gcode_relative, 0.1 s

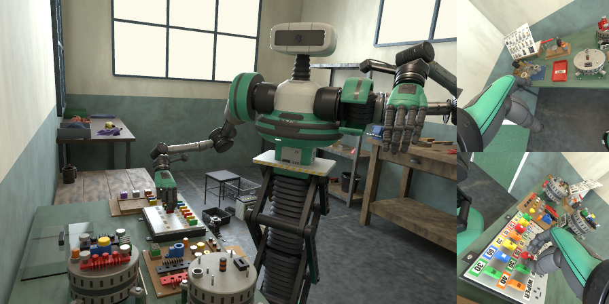R 271 -379 68, 4 5 -100, 57 82 7, 15, tips 15 32 124, 24 62 125, 6 62 125, -10 40 62, -21 39 58. L 379 330 440, 0 0 -100, -100 0 0, 96, tips 15 12 123, 21 -106 124, 4 -106 125, -13 -107 122, -28 -104 102. Base. Camera 1162 345 554, -86 -46 -22, -49 87 6

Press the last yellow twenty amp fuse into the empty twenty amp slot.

T1 G91 G1 X-4.0 Y-10.3 Z6.0 A0.0 B0.0 C0.0 S15.3
T1 M100 (ring) 0.1 0.5 1.0
